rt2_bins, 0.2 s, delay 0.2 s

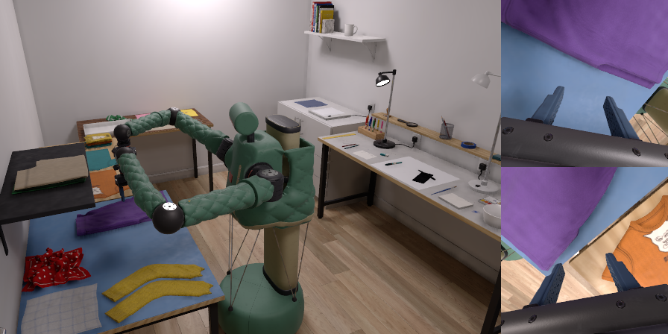R 630 -400 184, 0 1 -100, 88 -48 0, 65. L 665 -71 174, 0 0 -100, -97 -24 0, 62. Base. Camera 843 1719 1065, -38 -84 -40, -91 41 0

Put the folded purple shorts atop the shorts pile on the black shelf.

0 137 137 112 127 127 148 103 130 120 114 126 128 117 100 128 128 128
